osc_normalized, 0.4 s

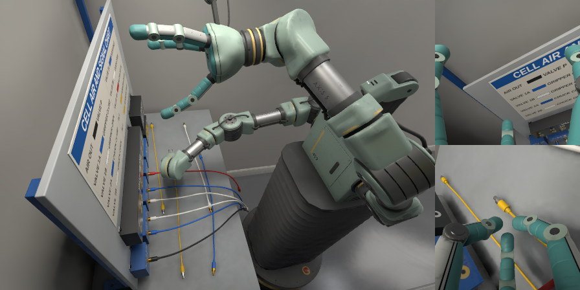R 652 -248 905, 2 -70 -72, -2 72 -70, 15, tips 0 -15 146, 14 8 147, -13 7 147. L 655 42 1536, 98 0 -17, 0 -100 0, 142, tips 0 82 147, 71 -41 147, -71 -41 147. Base. Camera 639 403 1732, -19 -65 -74, -98 20 8

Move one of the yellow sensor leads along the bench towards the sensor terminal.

[0.003, -0.050, -0.044, 0.000, 0.000, 0.000, 0.79, 0.000, 0.000, 0.000, 0.000, 0.000, 0.000, 0.000, 0.000, 0.000, 0.000, 0.000, 0.000, 0.000, 0.000, 0.000, -1.00, 0.000, 0.000, 0.000, 0.000, 0.000, 0.000, 0.000, 0.000, 0.000, 0.000, 0.000, 0.000]
